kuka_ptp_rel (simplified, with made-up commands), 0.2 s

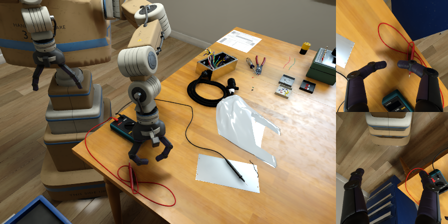R joints 118 -15 -89 93 -84 23 109, 283 29 142, 0 0 -100, 0 100 0, 126, tips 0 -74 146, 0 74 147. L joints 104 20 -114 49 -70 9 -140, 596 330 73, 27 7 -96, 16 -99 -3, 21, tips 0 19 130, 0 -19 131. Torso joints 379. Camera 993 266 647, -72 18 -67, 17 98 7

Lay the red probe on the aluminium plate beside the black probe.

L: PTP_REL {A1 -3.21, A2 -6.80, A3 -2.27, A4 -7.11, A5 1.18, A6 4.30, A7 -2.48}
L: GRIP(21.7)
